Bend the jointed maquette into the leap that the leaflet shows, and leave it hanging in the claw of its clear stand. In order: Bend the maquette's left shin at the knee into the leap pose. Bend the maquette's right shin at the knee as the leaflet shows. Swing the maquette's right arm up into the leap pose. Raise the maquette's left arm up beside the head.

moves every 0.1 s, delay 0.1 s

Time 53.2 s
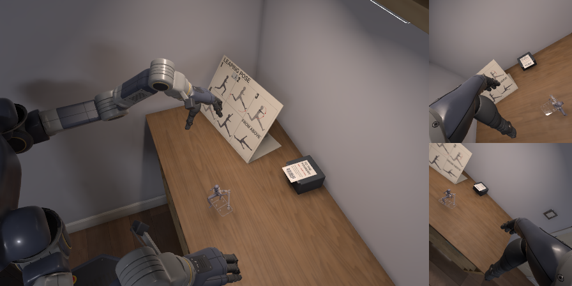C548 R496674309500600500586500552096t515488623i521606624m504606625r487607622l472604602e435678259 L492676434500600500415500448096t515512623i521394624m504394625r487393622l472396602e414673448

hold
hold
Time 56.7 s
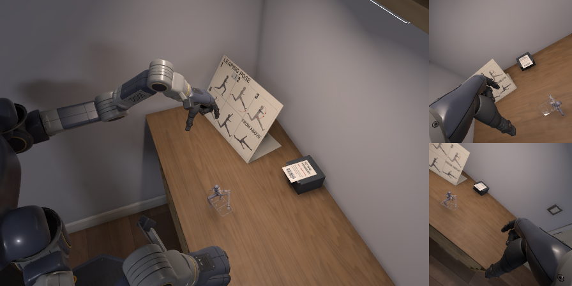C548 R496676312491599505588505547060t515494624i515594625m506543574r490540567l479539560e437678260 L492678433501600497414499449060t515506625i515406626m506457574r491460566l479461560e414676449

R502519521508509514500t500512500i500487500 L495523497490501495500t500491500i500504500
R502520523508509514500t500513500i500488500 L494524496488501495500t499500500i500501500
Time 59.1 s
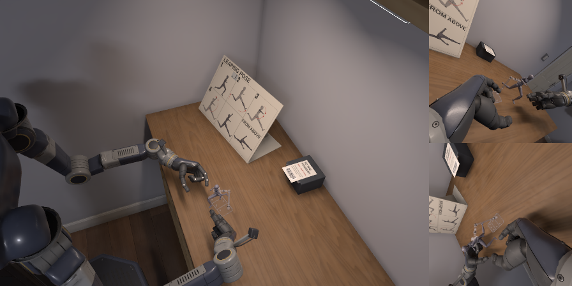C548 R502740384457502590542589518022t515521624i515572625m506543574r490540566l478539560e444726295 L483748418533520408406498466040t515491625i515416625m506457574r490460566l478461559e368742433

R498506507504505508500 L499499500
hold
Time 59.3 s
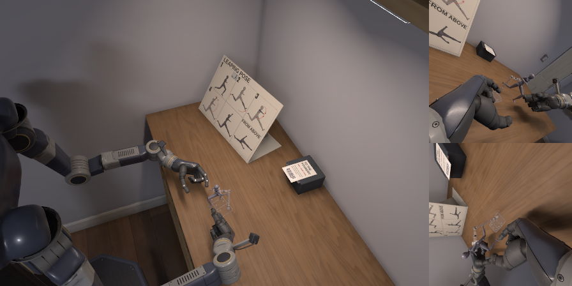C548 R502742387462494592535592520022t515521624i515572625m506543574r490540566l478539560e442728297 L484749418533520408406498466040t515491625i515416625m506457574r490460566l478461559e368742433

hold
hold
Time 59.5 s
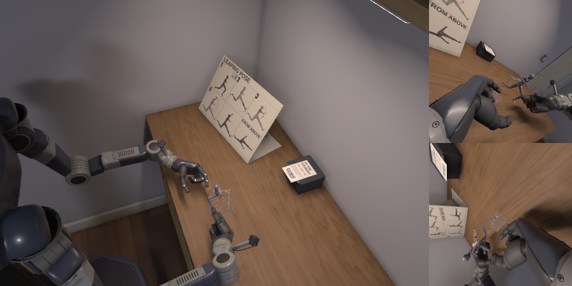C548 R502742387462494592534592520022t515521624i515572625m506543574r490540566l478539560e442728297 L483749418533520408406498466040t515491625i515416625m506457574r490460566l478461559e368742433

R499499500
hold
R498498500 L498498500
L497498500
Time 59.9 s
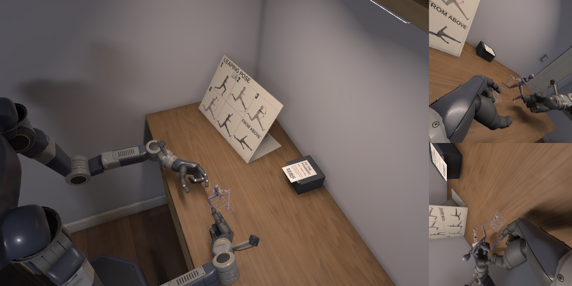C548 R502742387462494592534592520022t515521624i515572625m506543574r490540566l478539560e442728297 L483749418533520408406498466040t515491625i515416625m506457574r490460566l478461559e368742433

hold
hold
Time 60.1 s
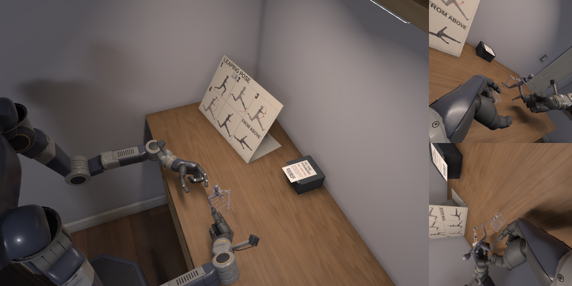C548 R502742387462494592534592520022t515521624i515572625m506543574r490540566l478539560e442728296 L483748418533520408406498466040t515491625i515416625m506457574r490460566l478461559e367743433

hold
R496499511500501500500 L503500492
R494499522 L506500484
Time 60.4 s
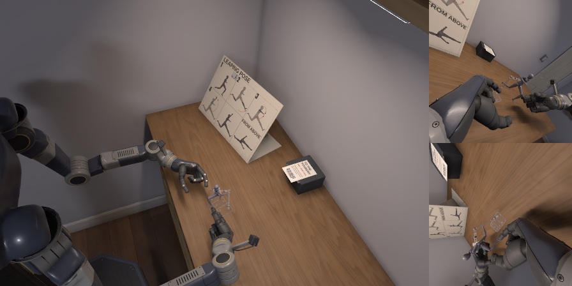C548 R502742387462494592534592520022t515521624i515572625m506543574r490540566l478539560e442728296 L483748418533520408406498466040t515491625i515416625m506457574r490460566l478461559e367743433

R493498526 L507500479500501500500
R493498524e506499507 L508500478
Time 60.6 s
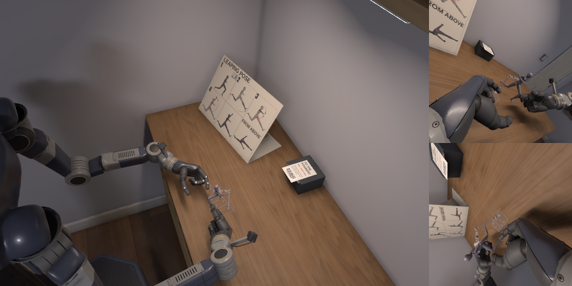C548 R501742393463494593534592520022t515521624i515572625m506543574r490540566l478539560e443728299 L485749414533520408406498466040t515491625i515416625m506457574r490460566l478461559e369742432

R495499514e504499503 L508500479
R498499504e502500501 L506500482
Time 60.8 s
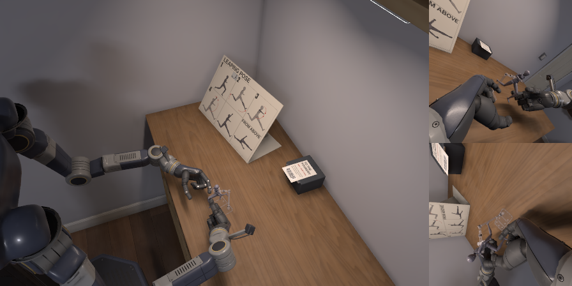C548 R500742397463494593534592520022t515521624i515572625m506543574r490540566l478539560e444728300 L487749410532520407406498467040t515491625i515416625m506457574r490460566l478461559e369742432

Re501500501 L503500489
hold
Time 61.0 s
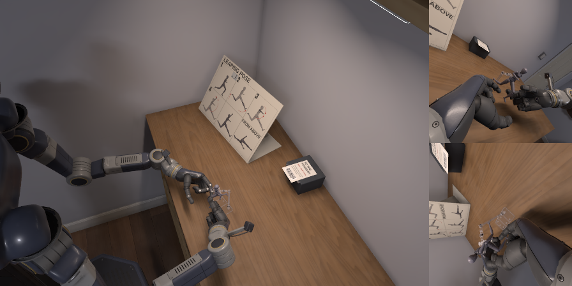C548 R500742397463494593534592520022t515521624i515572625m506543574r490540566l478539560e444728300 L489749405532520407406498467040t515491625i515416625m506457574r490460566l478461559e371742431

hold
hold
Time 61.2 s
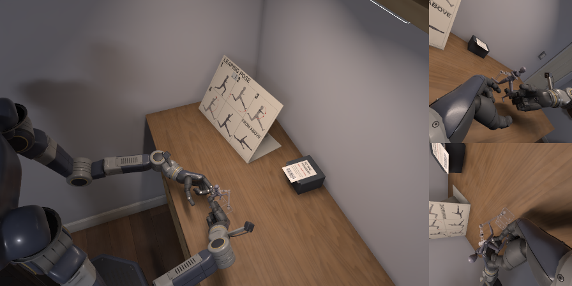C548 R500742397463494593534592520022t515521624i515572625m506543574r490540566l478539560e444728300 L489749405532520407406498467040t515491625i515416625m506457574r490460566l478461559e371742431

hold
R497499504t500503500i500496500
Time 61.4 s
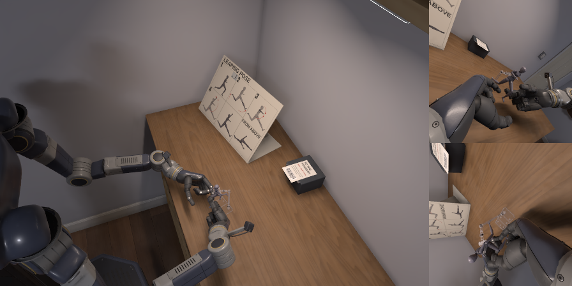C548 R500742398463494593534592520022t515521624i515572625m506543574r490540566l478539560e444728300 L489749405532520407406498467040t515491625i515416625m506457574r490460566l478461559e371742431

R495499508500500501500t500504500i500495500
R495499509t500504500i500495500
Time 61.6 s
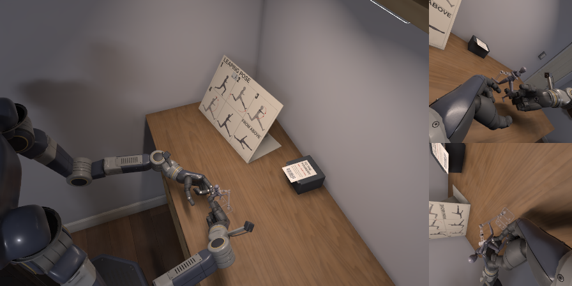C548 R499742398463494593534592520021t515521624i515571626m506543574r490540566l478539560e444728300 L489749405532520408406498467040t515491625i515416625m506457574r490460566l478461559e371742431

R496499507t500503501i500494500
R497499504t500503500i500495500
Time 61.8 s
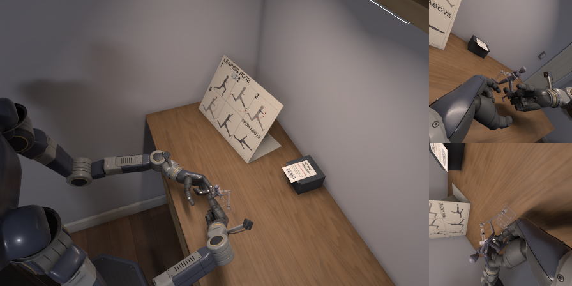C548 R499742400463493593533592520016t515524624i515568626m506543574r490540566l478539560e444729301 L489749405532520408406498467040t515491625i515416625m506457574r490460566l478461559e371742431

R498499502t499504500i500494500
Rt499505500i500494500
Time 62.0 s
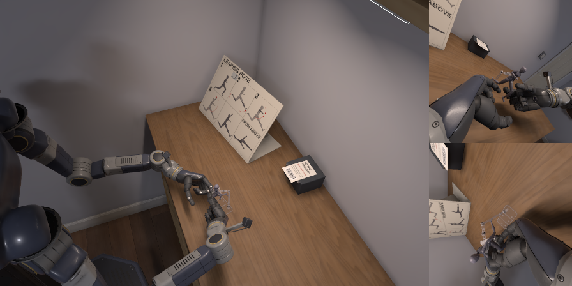C548 R498741401463493593533592520013t515526625i515564626m506543574r490540566l478539560e444729301 L489749405532520407406498467040t515491625i515416625m506457574r490460566l478461559e371742431

Rt500504500i501494500
Rt500504500i501494500
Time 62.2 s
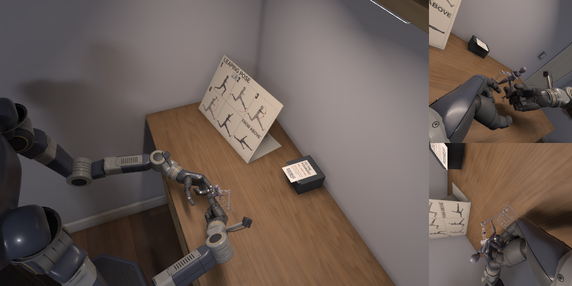C548 R498741401463493593533592520007t515530624i516560626m506543574r490540566l478539560e444729301 L489749405532520407406498467040t515491625i515416625m506457574r490460566l478461559e371742431

Rt500505500i501494500
Rt500505500i500494500
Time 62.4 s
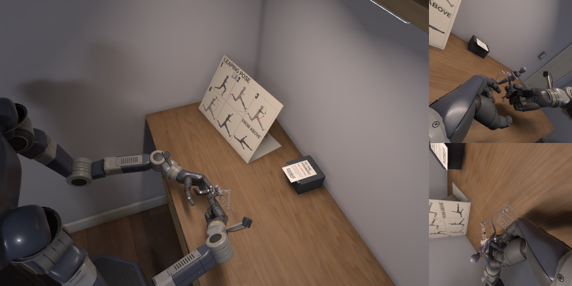C548 R498741401463493593533592520004t515531624i516557626m506543574r490540566l478539560e444729301 L489749405532520407406498467040t515491625i515416625m506457574r490460566l478461559e371742431

Rt500501500i500497499
Rt501506498i502491497m500500499r500500499l501500499
